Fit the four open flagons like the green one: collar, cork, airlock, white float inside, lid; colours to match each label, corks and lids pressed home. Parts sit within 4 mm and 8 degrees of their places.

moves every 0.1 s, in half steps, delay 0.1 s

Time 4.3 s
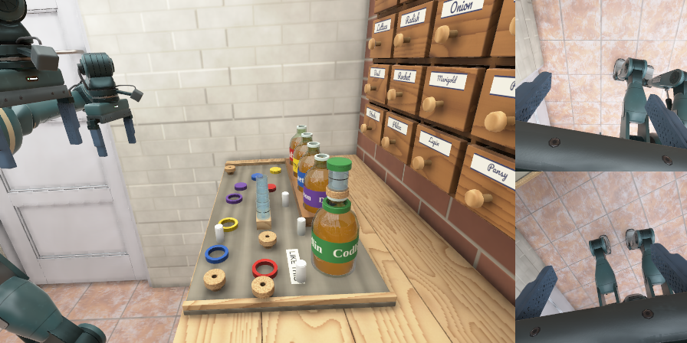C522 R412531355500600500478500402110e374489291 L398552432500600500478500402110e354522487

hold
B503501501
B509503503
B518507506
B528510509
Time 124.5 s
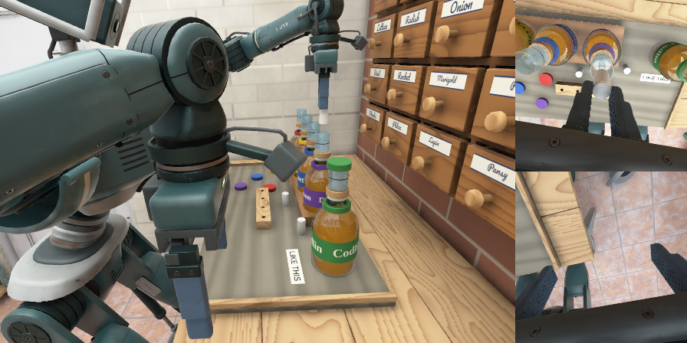C522 R486555306500600500501500400110e438520252 L538530422500600500488500401020e484496470

L499544502
L500542500e500510510
L498538499
L498530499
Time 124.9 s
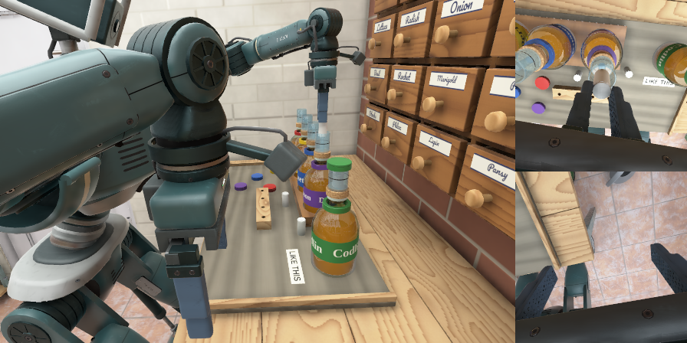C522 R486555306500600500501500400110e438520252 L538540422500600500488500401020e484498473

L500526500
L500522500
L500514500
hold
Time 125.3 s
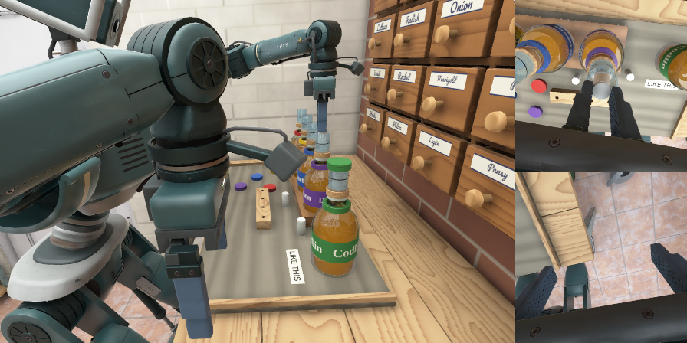C522 R486555306500600500501500400110e438520252 L538543422500600500488500401020e485501474

hold
hold
L500500500500500500511
hold
hold
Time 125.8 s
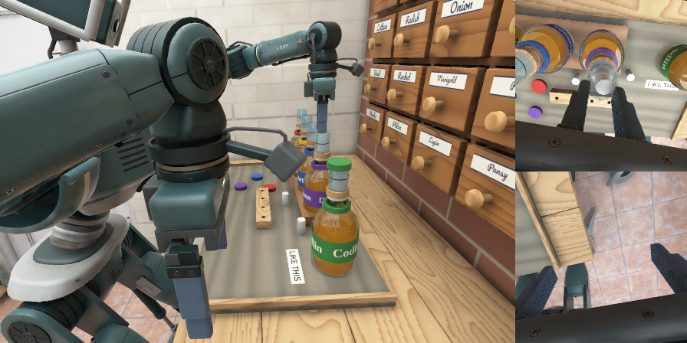C522 R486555306500600500501500400110e438520252 L538544422500600500488500401031e485501474

hold
L498490499
L496474495
L486466478500496500500
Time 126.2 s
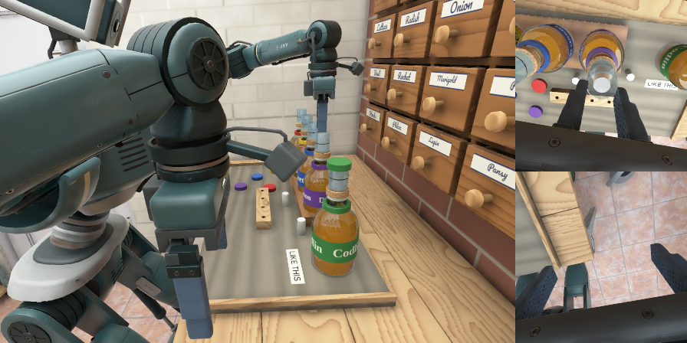C522 R486555306500600500501500400110e438520252 L537540422500600500488500401031e484500473

L469472453500490500503
L457498435500488500500
L456534434500486500500
L462568443499488502500
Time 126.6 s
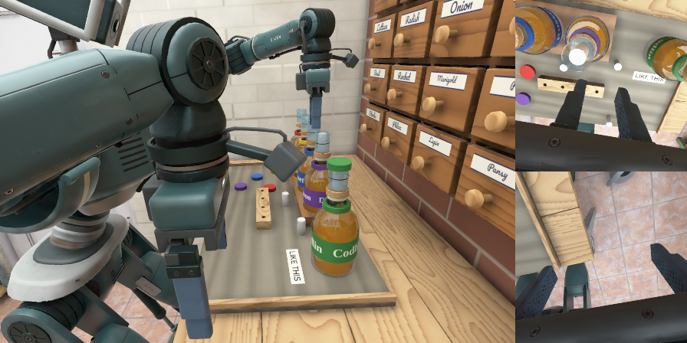C522 R486555306500600500501500400110e438520252 L530541410501600500496500400034e485498470

L470586455499490502500e512522493
L476594467500492500500
L481596475
L486600481499498502500
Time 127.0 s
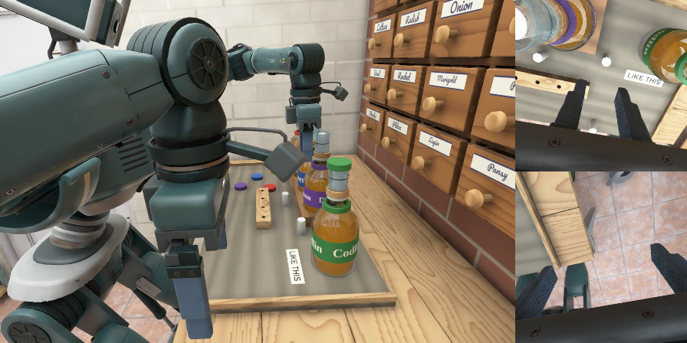C522 R486555306500600500501500400110e438520252 L524560403500600501502501400034e488504468

L489602488
L491600492
L494592494e511538495
L498574496
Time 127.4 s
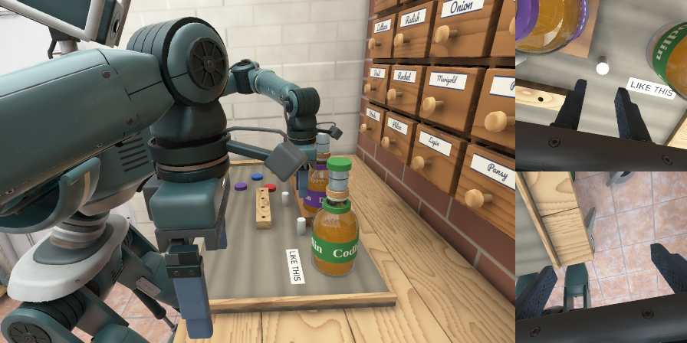C522 R486555306500600500501500400110e438520252 L522583400499600500503500400034e491514467

L498550499
L499528502
hold
hold
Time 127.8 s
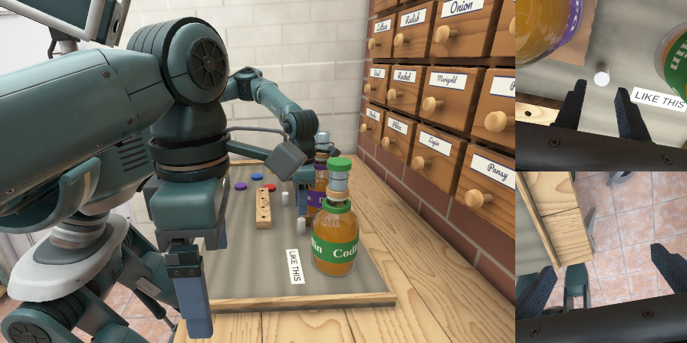C522 R486555306500600500501500400110e438520252 L522589400499600500503500400034e492517467

hold
L498518499
L498536499
L498538499
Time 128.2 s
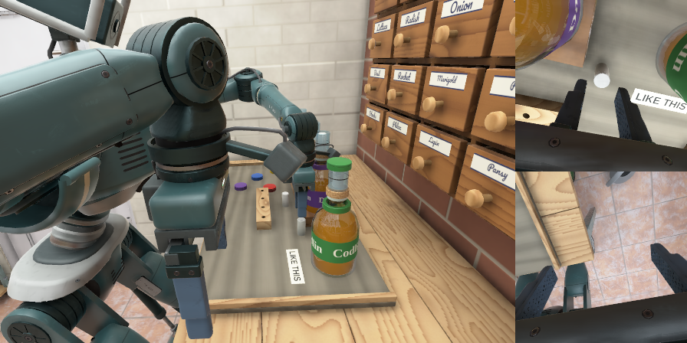C522 R486555306500600500501500400110e438520252 L522592400499600500503500400034e492519466

L500528500
L500518500
hold
hold
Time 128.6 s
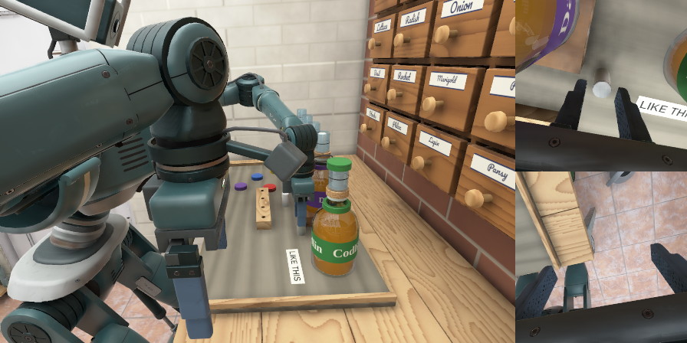C522 R486555306500600500501500400110e438520252 L522597400499600500503500400034e493521466

L500498500501500498484
hold
hold
hold
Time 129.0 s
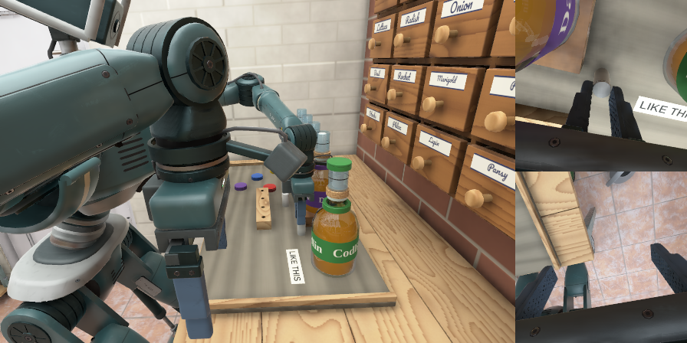C522 R486555306500600500501500400110e438520252 L522596400500600501503501400020e493521466

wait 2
L500482500
L500458500
L500432500
L502414501
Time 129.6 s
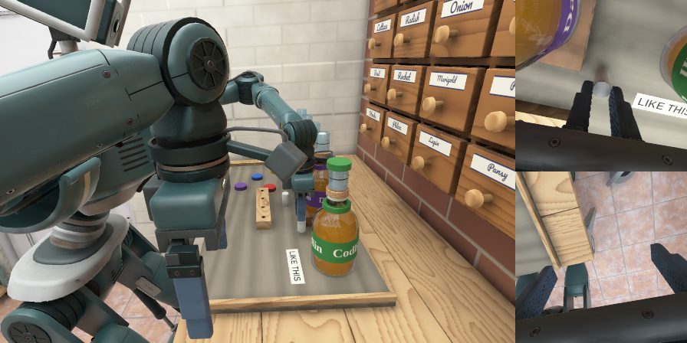C522 R486555306500600500501500400110e438520252 L522590400500600501503501400020e492517467

L502400501499498502500e487448508
L502396504e486448507
L503394509500500500500e483450508
L504394515e483454508
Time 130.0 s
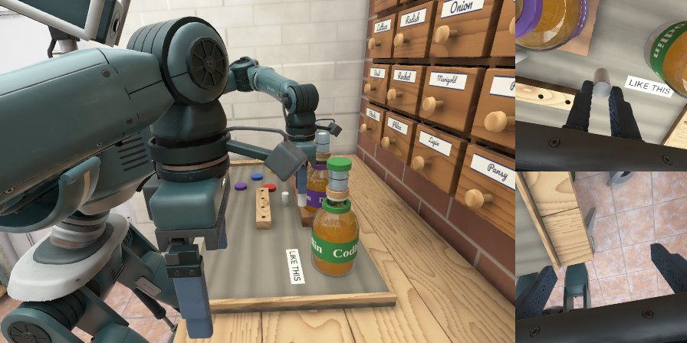C522 R486555306500600500501500400110e438520252 L522569401500600500503500400020e489506468

L507394519e481454507
L509396526
L513402535
L515406546
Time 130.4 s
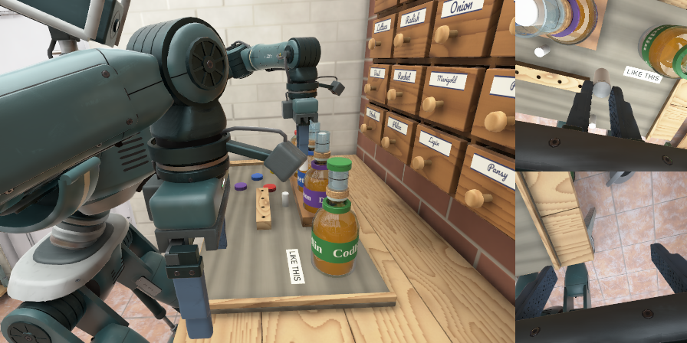C522 R486555306500600500501500400110e438520252 L524544407500600500503500400020e485497470

L518414558
L522426571
L523446583
L527464593e478494533
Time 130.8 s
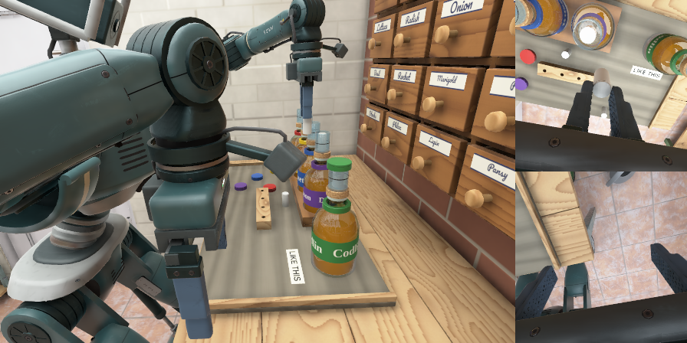C522 R486555306500600500501500400110e438520252 L528529419500600500503500400020e481494476

L529484599e478500536
L531498601
L528510594
L525516584
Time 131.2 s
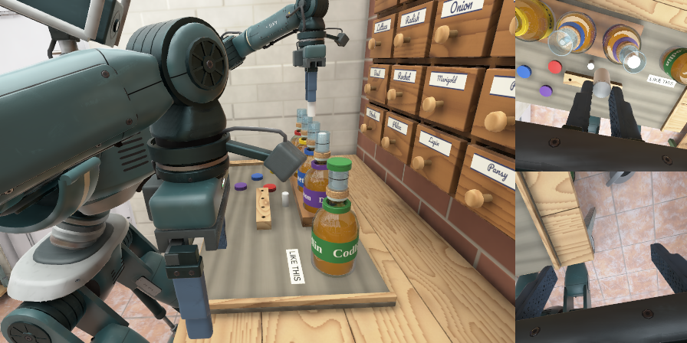C522 R486555306500600500501500400110e438520252 L534526440500600499503499400020e477495483

L518514566
L512508539
L505504518
hold
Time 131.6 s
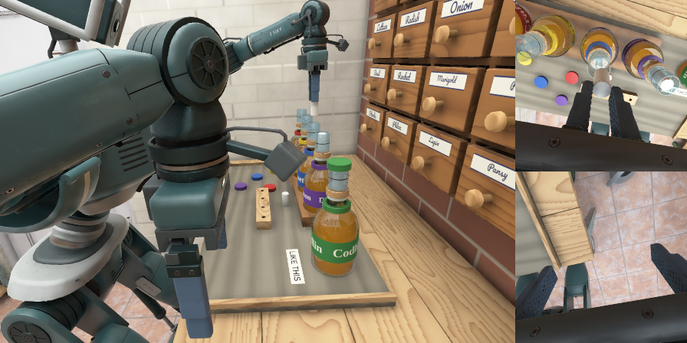C522 R486555306500600500501500400110e438520252 L538529452500600499503499400020e476498486

hold
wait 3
L501500498
hold
L501500498
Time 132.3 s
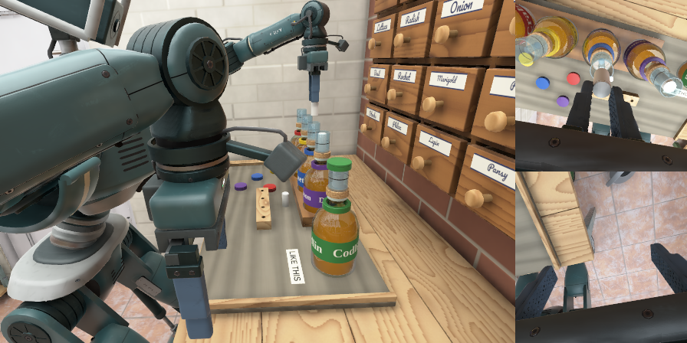C522 R486555306500600500501500400110e438520252 L538529452500600500503500400020e476498486

hold
hold
L497516501
L496534499
L497544501
